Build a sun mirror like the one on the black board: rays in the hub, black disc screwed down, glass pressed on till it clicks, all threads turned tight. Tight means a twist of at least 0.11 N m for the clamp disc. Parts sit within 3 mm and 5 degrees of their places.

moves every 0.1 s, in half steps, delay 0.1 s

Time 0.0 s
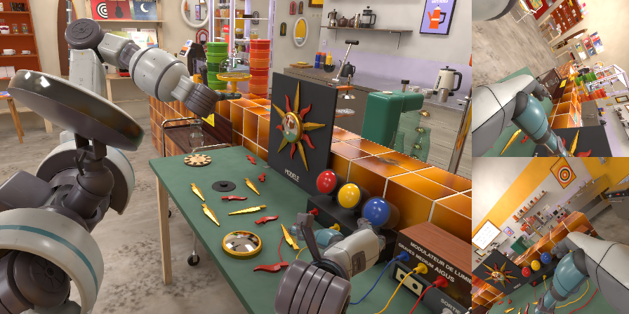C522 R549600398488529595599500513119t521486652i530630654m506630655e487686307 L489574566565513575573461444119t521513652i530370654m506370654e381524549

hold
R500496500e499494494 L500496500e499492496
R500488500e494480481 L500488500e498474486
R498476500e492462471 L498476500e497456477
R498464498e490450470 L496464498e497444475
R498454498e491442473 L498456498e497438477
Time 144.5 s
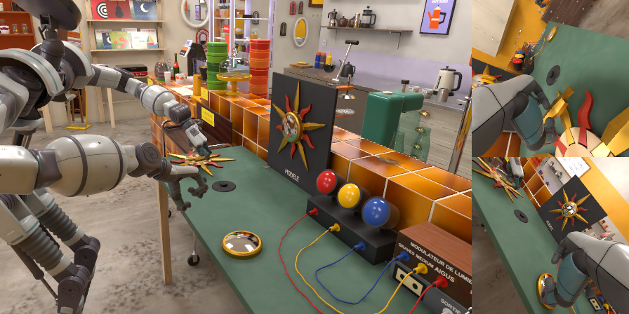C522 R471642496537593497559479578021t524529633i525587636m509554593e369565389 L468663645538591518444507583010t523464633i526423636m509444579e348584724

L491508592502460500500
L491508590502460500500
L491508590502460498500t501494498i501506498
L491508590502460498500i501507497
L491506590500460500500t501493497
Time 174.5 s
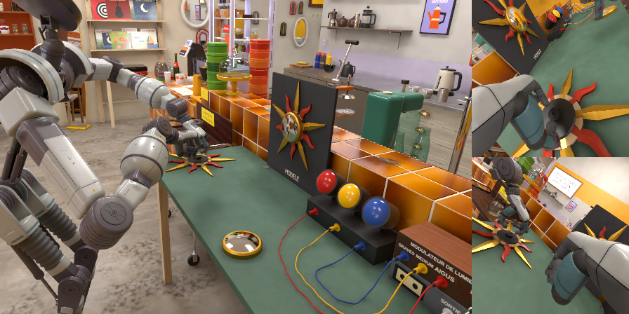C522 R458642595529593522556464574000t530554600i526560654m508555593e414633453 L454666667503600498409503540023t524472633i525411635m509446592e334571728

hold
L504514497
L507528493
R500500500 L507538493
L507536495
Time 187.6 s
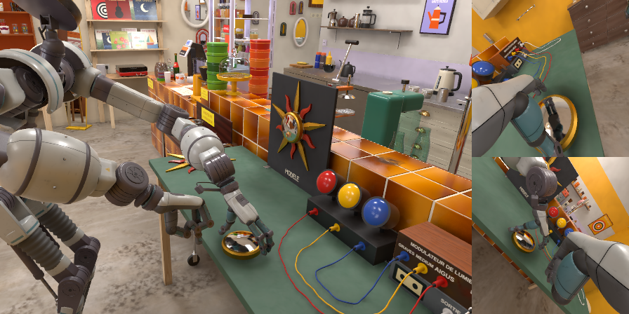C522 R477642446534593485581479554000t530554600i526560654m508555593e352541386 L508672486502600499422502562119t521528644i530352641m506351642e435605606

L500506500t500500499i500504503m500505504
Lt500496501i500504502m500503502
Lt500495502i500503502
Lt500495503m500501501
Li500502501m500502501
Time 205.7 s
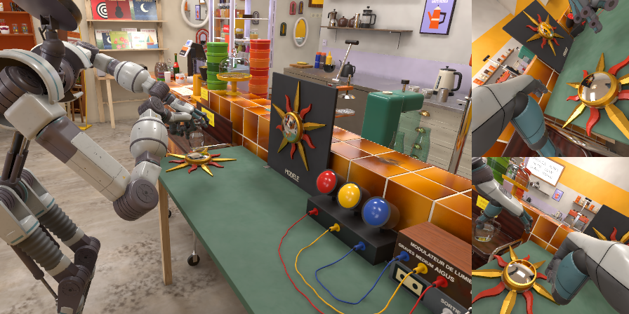C522 R445634638522594527576466555000t530554600i526560654m508555593e420645505 L445641700530593522408522534119t522526645i530358646m506358647e304552728

hold
hold
hold
hold
hold
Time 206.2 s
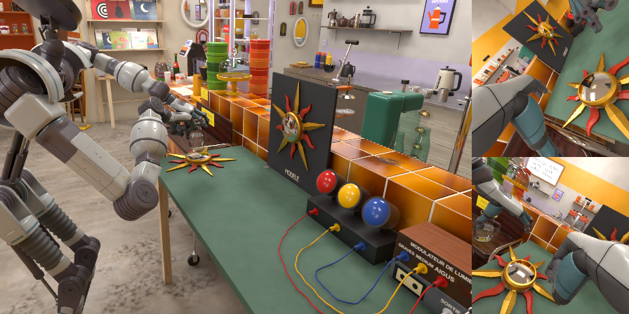C522 R445634638522594527576466555000t530554600i526560654m508555593e420645505 L445641700530593522408522534119t522526645i530358646m506358647e304552728

done
